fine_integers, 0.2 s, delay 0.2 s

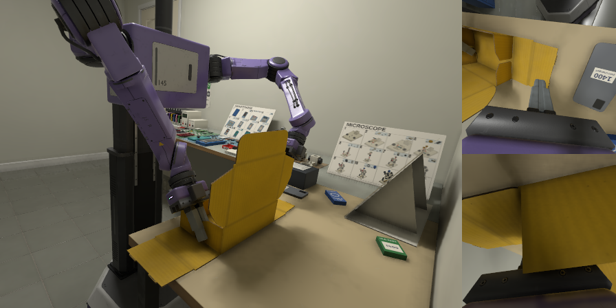R 493 -200 776, 64 -5 -77, 8 100 0, 6. L 503 179 846, 0 -45 -89, 7 89 -45, 0. Base. Camera 829 -576 1106, -58 78 -25, 78 61 9
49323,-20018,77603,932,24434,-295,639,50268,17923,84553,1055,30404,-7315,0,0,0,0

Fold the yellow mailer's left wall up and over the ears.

49299,-20942,77294,1179,24440,382,0,50445,20286,80388,1020,29464,-11529,0,-4,1,3
